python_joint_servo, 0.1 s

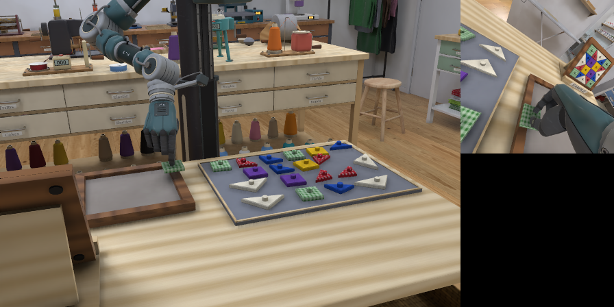R joints -44 33 25 113 13 -52 52, 278 -472 65, 2 1 -100, 70 -71 1, 1, tips 15 36 124, 16 58 125, 7 45 63, -10 41 56, -22 42 51. Torso joints 826. Base. Camera 1032 -1111 458, -62 70 -36, 75 66 -2
arm.servo_j([-0.760, 0.584, 0.439, 1.981, 0.234, -0.911, 0.907])
arm.gripper.move(0.001)
arm.move_thumb(0.015, 0.036, 0.124)
arm.move_index(0.016, 0.058, 0.125)
arm.move_middle(0.007, 0.045, 0.063)
arm.move_ring(-0.010, 0.041, 0.056)
arm.move_little(-0.022, 0.042, 0.051)
torso.move(0.826)
base.move(0.000, 0.000, 0.000)

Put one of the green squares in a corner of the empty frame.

arm.servo_j([-0.861, 0.551, 0.489, 1.982, 0.250, -0.824, 0.889])
arm.gripper.move(0.000)
arm.move_thumb(0.016, 0.050, 0.119)
arm.move_index(0.018, 0.045, 0.121)
arm.move_ring(-0.011, 0.043, 0.055)
arm.move_little(-0.021, 0.041, 0.051)
